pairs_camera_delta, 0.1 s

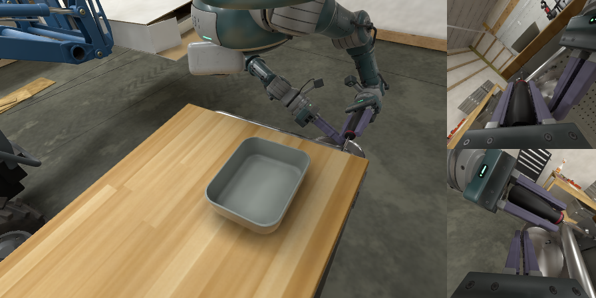R 333 -28 761, 74 67 -11, -46 38 -80, 5. L 329 -40 687, -56 63 -54, -56 20 81, 32. Camera 1395, -14 -71 -69

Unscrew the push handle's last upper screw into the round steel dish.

R: position x=-1 y=+1 z=-1 rotation rx=-0.4 ry=+0.0 rz=+0.1 grip=-4 | L: position x=+0 y=+0 z=+0 rotation rx=-0.1 ry=-0.3 rz=+0.3 grip=-32
